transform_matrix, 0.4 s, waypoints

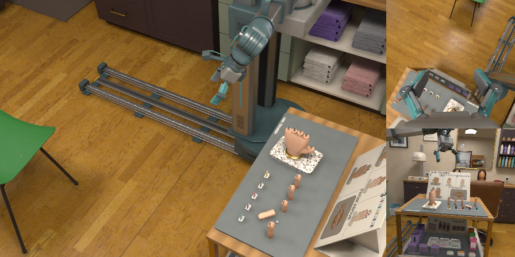R 68 -701 1120, -45 -26 -85, -50 87 0, 96. Base. Camera 652 -1618 2165, -40 53 -75, 84 53 -7
matrix: -0.739 -0.499 -0.453 0.068 -0.426 0.867 -0.260 -0.701 0.522 0.000 -0.853 1.120; gripper: 0.096
base: 0.000 0.000 0.000

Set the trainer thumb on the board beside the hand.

matrix: -0.725 -0.526 -0.444 0.093 -0.472 0.849 -0.237 -0.716 0.502 0.038 -0.864 1.093; gripper: 0.056
